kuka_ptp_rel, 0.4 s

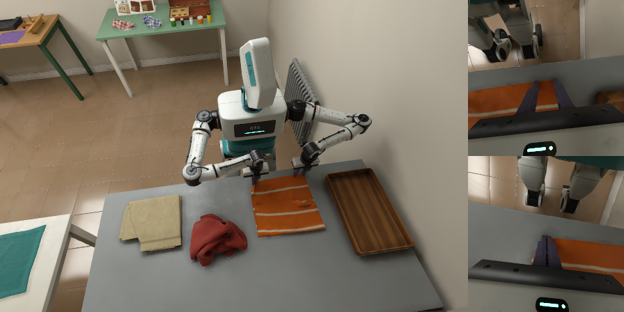R joints 87 17 -92 121 89 -88 -78, 288 -19 14, -5 0 -100, -3 100 0, 3. L joints 88 68 -92 140 91 -89 -106, 275 241 19, -9 0 -100, -4 100 0, 38. Torso joints 270. Base. Camera 886 -160 1143, -58 4 -82, 12 99 -4

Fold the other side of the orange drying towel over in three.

R: PTP_REL {A1 0.00, A2 -0.03, A3 0.01, A4 -0.09, A5 0.03, A6 -0.01, A7 -0.06}
R: GRIP(5.6)
L: PTP_REL {A1 -0.95, A2 -0.11, A3 -0.61, A4 -0.05, A5 -1.38, A6 0.71, A7 0.08}
L: GRIP(30.0)
